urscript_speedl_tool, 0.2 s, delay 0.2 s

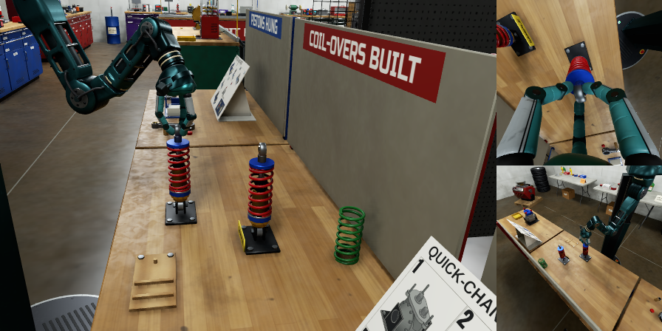R -172 317 1022, 0 100 0, -76 0 65, 23, tips 0 -20 153, 12 7 154, -23 13 153. Base. Camera 566, 1 38 93, 100 -3 0

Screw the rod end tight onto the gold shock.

speedl(in_tool([0.000, 0.000, 0.000, 0.00, 0.00, 0.00]), a=5)
rq_move(250)
set_thumb([0.000, 0.021, -0.011])
set_index([-0.027, -0.019, -0.023])
set_middle([0.025, -0.019, -0.016])
set_base([0.000, 0.000, 0.00])
